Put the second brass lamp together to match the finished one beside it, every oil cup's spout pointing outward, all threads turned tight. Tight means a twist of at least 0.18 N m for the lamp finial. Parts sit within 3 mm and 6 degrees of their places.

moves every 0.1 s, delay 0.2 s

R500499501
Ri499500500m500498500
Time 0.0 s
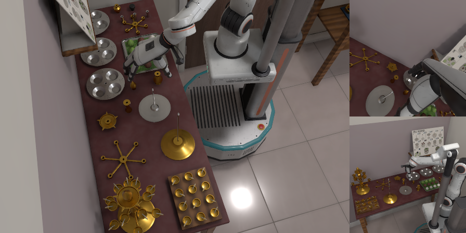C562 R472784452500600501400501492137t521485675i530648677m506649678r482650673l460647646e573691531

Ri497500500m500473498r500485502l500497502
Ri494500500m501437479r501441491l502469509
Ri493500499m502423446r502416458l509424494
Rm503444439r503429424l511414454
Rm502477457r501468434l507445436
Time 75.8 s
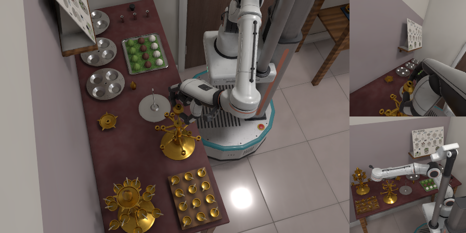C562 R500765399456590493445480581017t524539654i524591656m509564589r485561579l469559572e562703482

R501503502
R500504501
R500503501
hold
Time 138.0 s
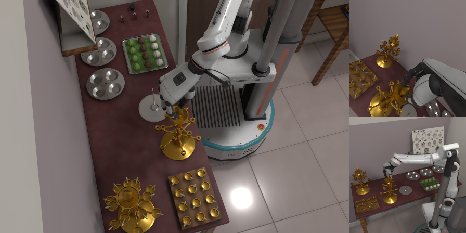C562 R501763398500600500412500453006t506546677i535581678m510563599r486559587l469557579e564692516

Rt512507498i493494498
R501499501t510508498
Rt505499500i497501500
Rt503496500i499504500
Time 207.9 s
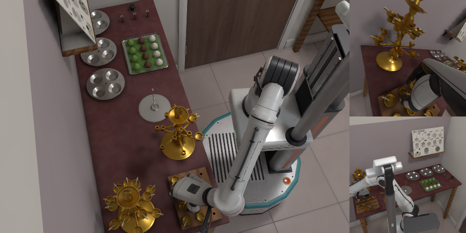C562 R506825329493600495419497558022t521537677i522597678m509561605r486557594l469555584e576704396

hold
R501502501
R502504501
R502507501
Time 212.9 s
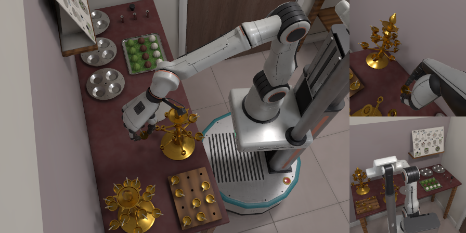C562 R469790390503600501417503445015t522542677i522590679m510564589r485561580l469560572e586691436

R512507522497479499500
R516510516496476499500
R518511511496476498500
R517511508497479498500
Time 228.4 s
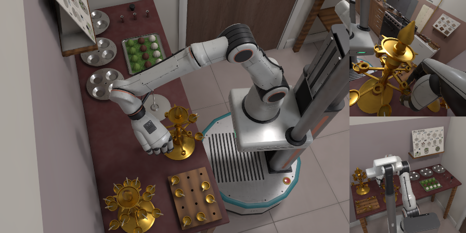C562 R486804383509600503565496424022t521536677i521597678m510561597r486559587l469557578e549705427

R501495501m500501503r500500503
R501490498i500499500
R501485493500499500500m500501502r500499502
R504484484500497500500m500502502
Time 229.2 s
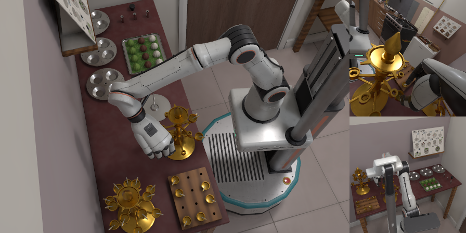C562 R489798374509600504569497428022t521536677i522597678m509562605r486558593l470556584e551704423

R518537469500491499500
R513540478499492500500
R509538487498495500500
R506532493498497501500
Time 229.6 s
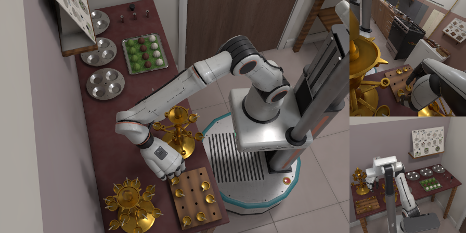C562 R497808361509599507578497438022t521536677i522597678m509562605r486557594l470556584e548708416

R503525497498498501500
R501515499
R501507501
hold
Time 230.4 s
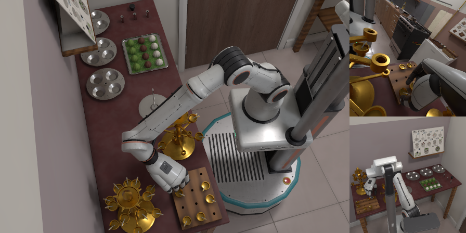C562 R500824356508600506582497443022t521536677i522597678m509562605r486557594l470556584e544712411

R501509502
R501509501
R501508501
R501506501
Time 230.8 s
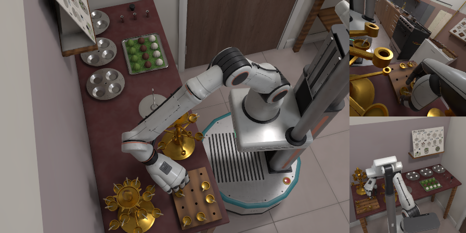C562 R499827356508600505582496443022t521536677i522597678m509562605r486557594l470556584e543713410

R501503501
R501501501
Rt500501499
hold
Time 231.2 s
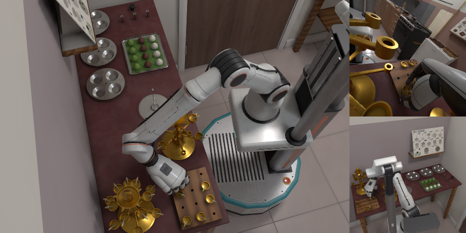C562 R500830356508600505582496443022t521536677i522597678m509562605r486557594l470556584e542714410

R501500501t500504500i499498500
Ri500496500
Rt500504500
Rt500505500i500495500
Rt500505500i500496500
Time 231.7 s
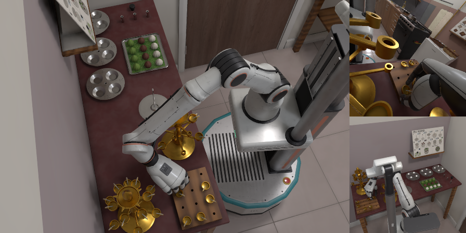C562 R499830356508600505582496443018t521539677i522594678m509562605r486557594l470556584e542714410

Rt500505500i500496500
Rt500503499i500498499
Rt500506498i500494498m500500497r500500498l501500498
Rt501510497i501491497m500499495r500500496l501501496
R501500501m500500495r500500496
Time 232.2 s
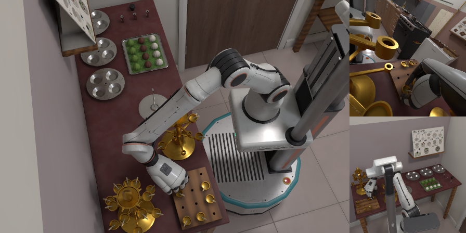C562 R499830356508600505582497443015t521541677i522592678m509562605r486557594l470556584e542714410

Ri501491498m500500495r500500496l501501496
Rm500500495r500500496l501501497
Rm500500496r500501496l500501497
Rm500500496r500501496l500501497
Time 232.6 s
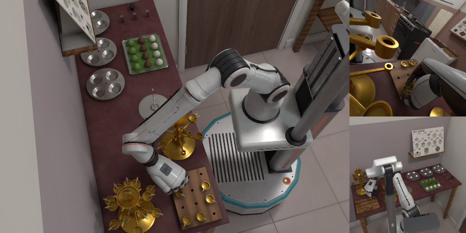C562 R499830356508600505582496443014t522542676i522591677m509562600r486557589l470557580e542714410

Rt500510498m500500496r500501496l500501497
hold
R501497501m500500496r500501496l500501497
R501494501
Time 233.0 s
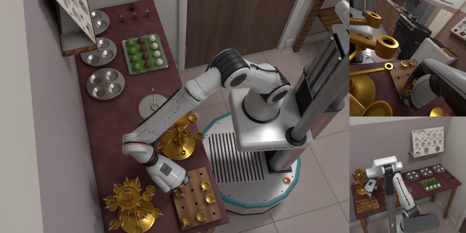C562 R499830356508600505582496443014t522542677i521591678m510562594r486558584l470558575e542714410

R501490501m500501497r499501497l500501498
R501487501m500502498r499502498
R499482502500501500500
R496477503500502500500
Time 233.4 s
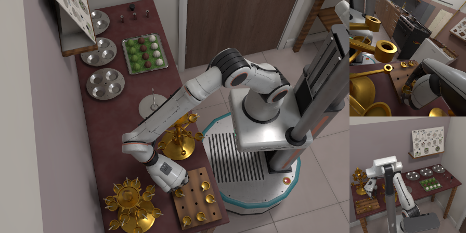C562 R500828356508600505582496443014t521542677i521591678m510562590r486559580l469559573e543713410

R490471507501504501500
R486467511501507500500
R483462516501511500500
R482459522501515500500
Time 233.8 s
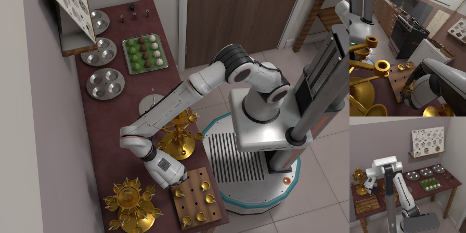C562 R497819357507600505580497440015t521542677i521591678m510564589r486560579l469560572e545711413

R484457526500518500500
R486457529500519500500
R488458531500518499500
R490459533500518499500
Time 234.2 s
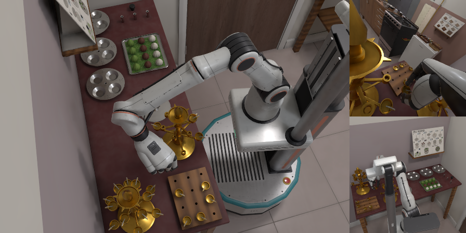C562 R489801366508600504565497424015t521542677i521591678m510564589r486560579l469560572e550705421

R493462536500518499500
R499468536500517499500
R505478534500515500500
R509487530500512501500
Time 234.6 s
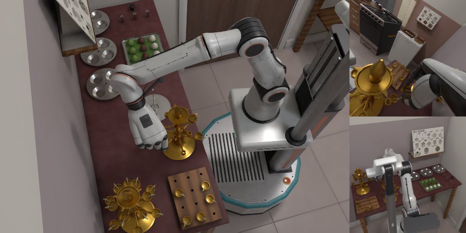C562 R484784379510599500541496409015t521542677i521591678m510564589r486560579l469560572e558700430

R508494524501509501500
R506498517501506501500
R504501509
R502500503500501500500
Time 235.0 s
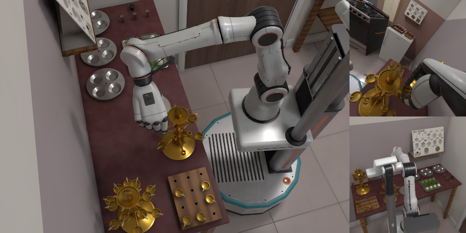C562 R486777392509600498522495403015t521542677i521591678m510564589r486560579l469560572e569695436

hold
R501499500501500500500
hold
hold
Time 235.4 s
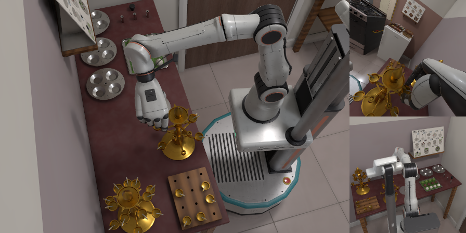C562 R487777394509600497519496402015t521542677i521591678m510564589r486560579l469560572e571694436

hold
R501501501
R502504502
R503505502
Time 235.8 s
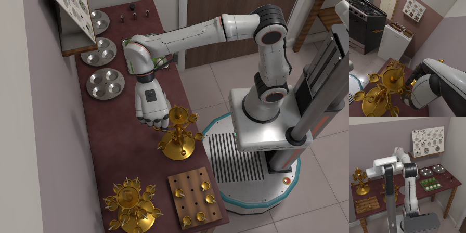C562 R487778394509600498520497402015t521542677i521591678m510564589r486560579l469560572e571694436

R502504501
R501503501500499500500
R501504501
R501504501
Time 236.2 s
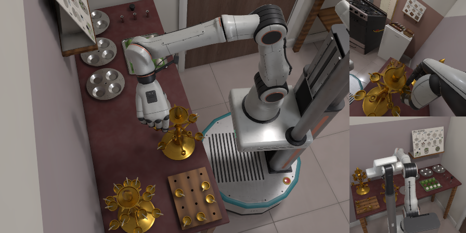C562 R488780395509600498520497402015t521542677i521591678m510564589r486560579l469560572e570694436

R501505500
R500504500
R500504501
R501502501
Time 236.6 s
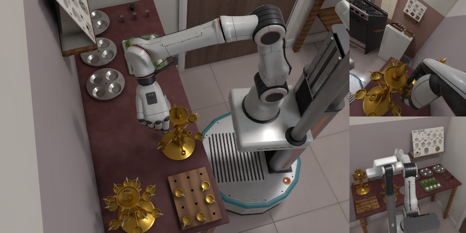C562 R488782395509600498520497402015t521542677i521591678m510564589r486560579l469560572e570695436

hold
hold
hold
hold
Rt500506498i501494498
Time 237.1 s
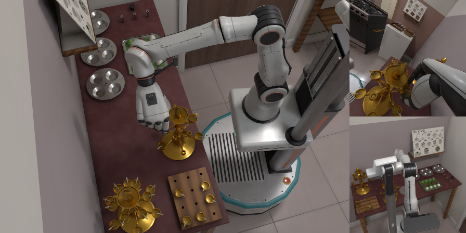C562 R488783395509600498520497402015t521542677i521591678m510564589r486560579l469560572e569695436

Rt500502500i500498500
Rt500499500i500501500
Rt500499500i500501500
Rt500498500i500502500
Rt500498500i500502500
Rt500497500i500503500
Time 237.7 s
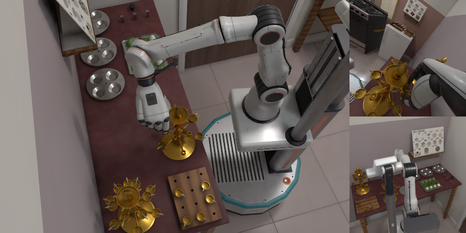C562 R488783395509600498520497402017t521540677i521593678m510564589r486560579l469560572e570695436

Ri500502500m500498504r500499502l501498503
Rm499499508r500499505l500498504
Rm499499508r501496507l501497508
Rm500497507r500498509l500499505
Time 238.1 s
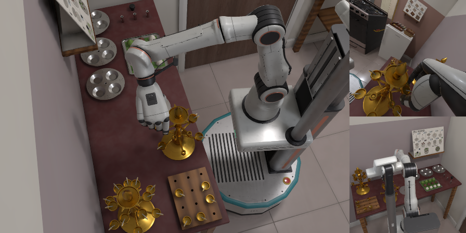C562 R488783395509600498520497402021t521537677i521596678m510563591r486559581l469559574e570695436

Rm500499508r500500506l500500504
R501498501m500500507r500501505l500500502
R501496501m499502505r500500503l501500502
R500492500r500500503l501500502
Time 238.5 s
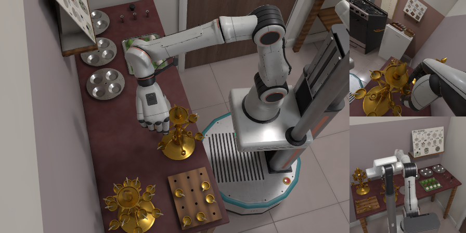C562 R488783395509600498520497402020t521537677i521596678m509560601r486557590l469557581e569695436

R496488496500499500500m500501502r500500502l501500502
R492485489500497499500l500499502
R489487479500493499500
R489492470500489499500l500499501
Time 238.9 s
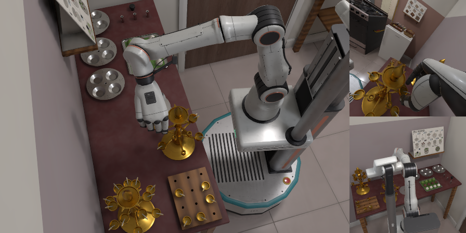C562 R486779393509600499522497402021t521537677i522596678m509562605r486557593l470557583e569695436

R497503463500485498500
R508513459500483497500
R520522461500484497500
R529526465500486498500l501500500
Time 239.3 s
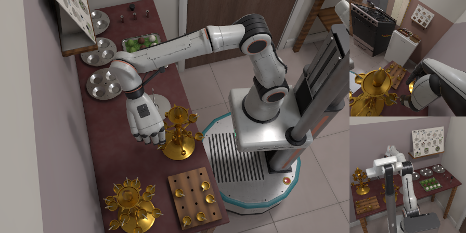C562 R484778379512599501540496408021t521537677i522596678m509562605r486557594l469555584e559699431

R534530469500486499500
R535531472500487499500
R535533475500486499500
R536533477499486499500
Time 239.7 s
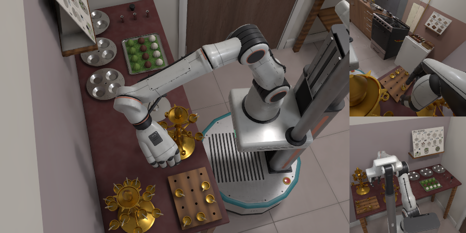C562 R498792363514599506561496421021t521537677i522596678m509562605r486557594l470556584e556702422

R537534481499486500500
R539534485500486500500
R539532488500487500500
R537530489500488499500
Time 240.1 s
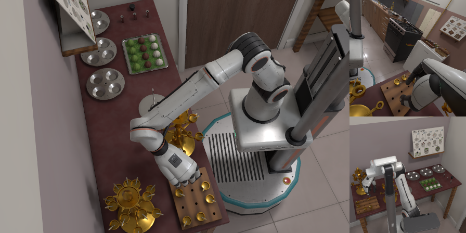C562 R512806355513599510575496434021t521537677i522596678m509562605r486557594l470556584e556703416

R530526492500490499500
R524523494500492499500
R516518497499495500500
R510514499499497500500
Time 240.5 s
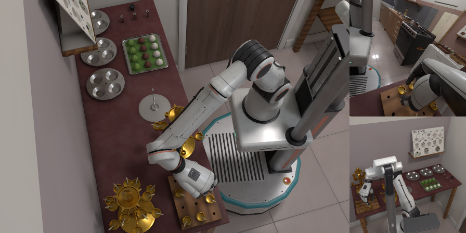C562 R528820351512598514586497450021t521537677i522596678m509562605r486557594l470556584e558705409

R504508500
hold
hold
hold
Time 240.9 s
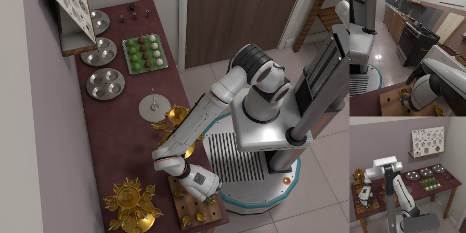C562 R530824350511598514588496452021t521537677i522596678m509562605r486557594l470556584e557705407

R501502502
R501506502500501500500
R501508501
R501508501
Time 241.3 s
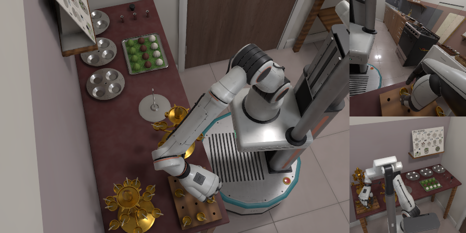C562 R530825350511598513588496452021t521537677i522596678m509562605r486557594l470556584e557705407

R501508501
R501507501
R501504501
R500502501
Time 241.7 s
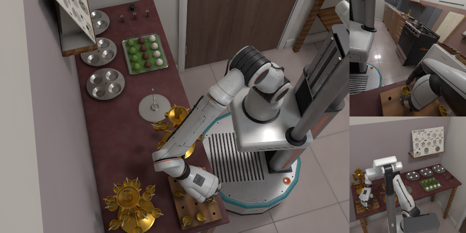C562 R530829350512598514587496451021t521537677i522596678m509562605r486557594l470556584e556707406

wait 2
Rt500502500i500497500
Rt500505500i500495500
hold
Rt500505500i500495500
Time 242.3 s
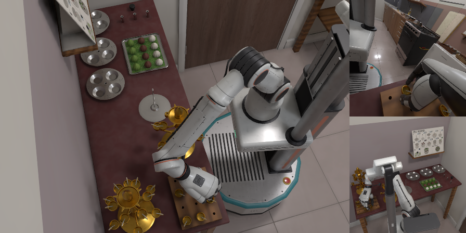C562 R530830350511598514587497451020t521538677i522595678m509562605r486557594l470556584e556707406

Rt500501500i500495500
Rt500503499i500497499
Rt500507498i500495498m500500497r500500497l500500498
Rt500511497i501492497m500499495r500500496l501500496
Ri501492498r500500496
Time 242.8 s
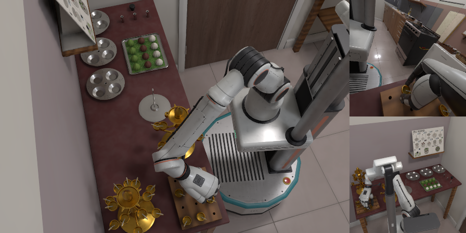C562 R530830350511598514587497451016t522540677i522591679m509562606r486557594l470556584e556707406

Ri501491498m500500495r500500496l501501496
Rm500500495r500500496l501501496
Rr500500496
Rt501510498m500500496r499501496l500501497
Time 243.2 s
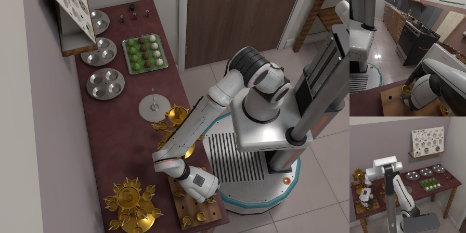C562 R530830350511598514587497451014t521542676i522590678m509562599r486557588l470556579e555707406

Rm500500496r499501496l500501497
R501497501
R501495501m500500496r500501496l500501497
R501491501t500508498i501493498m500501496
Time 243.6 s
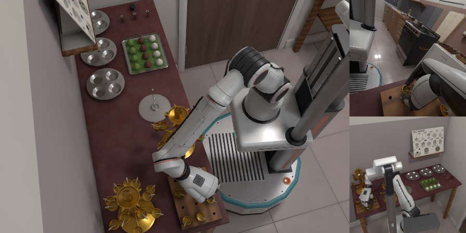C562 R530830350511598514587497451014t521542676i521590678m509562595r486558584l470558576e555707406

R500487501t500505499i501496499r500502498
R498482502500502500500t500504499m500501501r499502501l500500501
R494479504500505500500m500500503r499501502l501500502
R489474508500509500500m499500504r500500503l501499503
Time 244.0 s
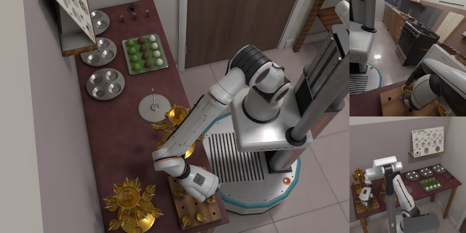C562 R530826350512598513587496451015t521542676i522591678m510563590r486559580l469559573e557705408

R484471511501512500500i500496499
R478466513502516500500i500495499
R473463515502519500500t501505499i501494499
R471463517501521500500t501506499i501493499m500500499r500501498l500501499
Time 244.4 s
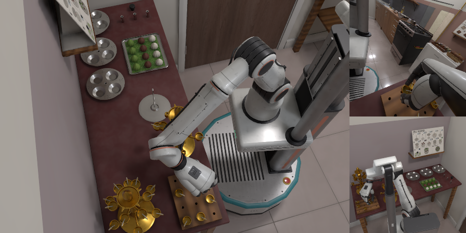C562 R525816353513598512580497441015t521542676i522591678m509563593r486559584l470558576e560702413

R470464519501521500500t501507499i501492498m500501497r499501497l500501498
R468464520501521501500t501508498i501491497
R467466520500521501500t501510498i501490497m500501497r500501497l500501498
R466467522499521501500i501491498r500501498
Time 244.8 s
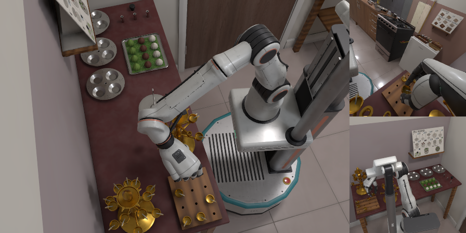C562 R513800359517598509558498419015t521542677i522591678m509563592r486560582l469558575e563699422

R465469523499520501500
R465471525498520502500
R465473527498521503500
R469476530498522502500
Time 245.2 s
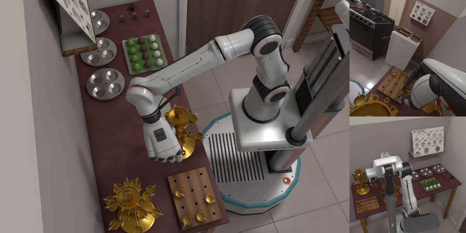C562 R495784369518598501525497403014t522542677i522591678m509564589r486561580l469559573e566696430

R471479534499522502500
R476483539500523502500
R481487541500523501500
R489491543500524501500
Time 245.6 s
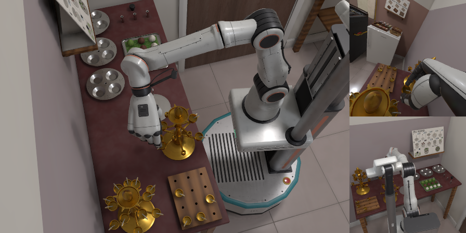C562 R481774382516599493492494400014t522542677i522591678m509564589r486561580l469559573e570695435

R498496542501525500500
R512501537501525500500
R524506530502523500500
R530509521502518500500
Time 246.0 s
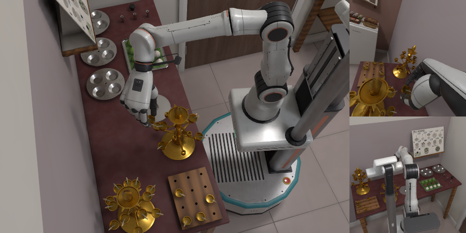C562 R476771397513598488461494408014t522542677i522591678m509564589r486561580l469559573e578693438

R529510514502514500500
R523510510502510499500
R516509507501506499500
R508506504
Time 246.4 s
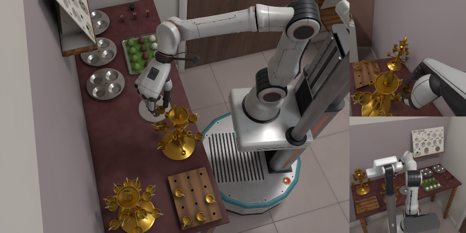C562 R488775408510598485434495425014t522542677i522591678m509564589r486561580l469559573e601691438

R503502501501500500500
Rt501507498i501492498
Rt500504499i500495499
Rt500503499i500496499m500499502r500499501l501499501
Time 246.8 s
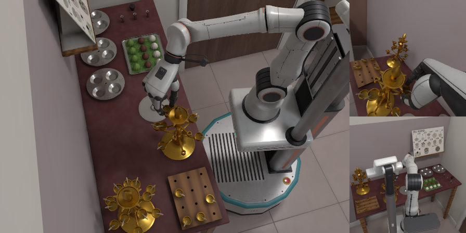C562 R491777409510598485431496428014t522542677i522591678m509564589r486561580l469559573e604691438

R500502500500500499500t501504499m500499504r500499503l501499502
R500504499m500499504l501499503
R500504499m500500503r500500502
R501504500
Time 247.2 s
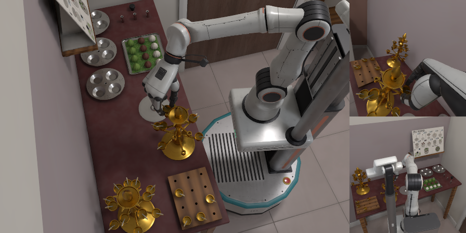C562 R491778409510598486431497428015t521541677i521591678m509563591r486560581l469559574e603691438

R501504501
R501505501
R500505501
R500504500t500504499m500500502r500499501l501499501
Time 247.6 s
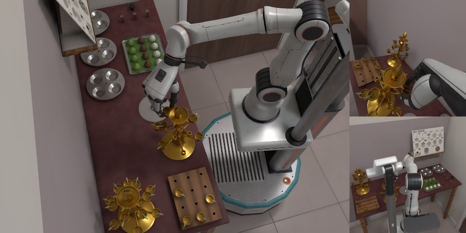C562 R491780409511598486431497428015t522542676i521592678m509562593r486560583l469558576e603691438

R500504500
R501504500
R501503501
hold
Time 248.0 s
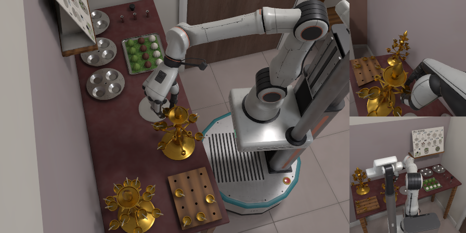C562 R491782409511598486431497428015t522542676i521592678m509562595r486559584l470557576e602691438

hold
hold
Rt500502500i500498500
R500499500t500499500i500501500
hold
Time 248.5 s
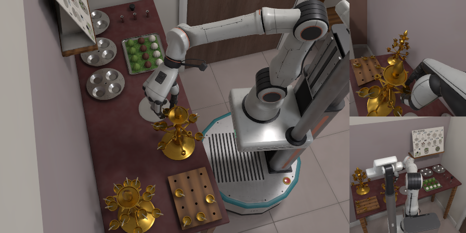C562 R491783409511598486431497428015t522542676i521592678m509562595r486559584l470557576e602691438

Rt500498500i500501500
Rt500498500i500502500
Rt500497500i500503500
Rm500500503r500499503l500499502
